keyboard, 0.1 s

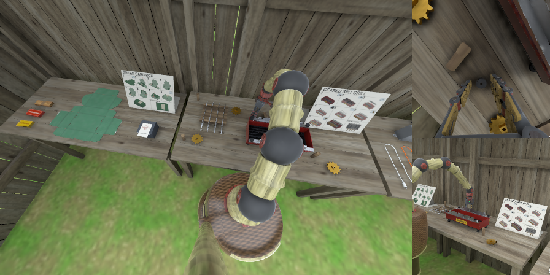R 396 895 684, 0 100 0, -67 0 -75, 50. Base. Camera 922, 0 88 47, 100 0 0

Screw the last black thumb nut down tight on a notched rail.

> x40
